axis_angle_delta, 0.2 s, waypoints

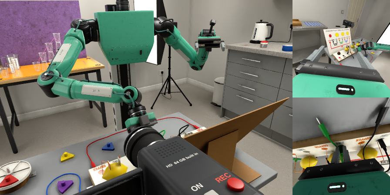R 731 -87 50, 64 12 -76, -18 98 0, 11. L 474 323 339, 85 -49 -18, -50 -86 -2, 110. Camera 1319 -283 507, -88 28 -38, 32 95 -3

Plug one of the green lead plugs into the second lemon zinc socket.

right position: 0.0 0.0 -0.5; rotation: -0.18 0.98 -0.01 0.9; gripper: 0.0
left position: 0.2 0.0 -0.1; rotation: 0.16 0.88 -0.44 0.1
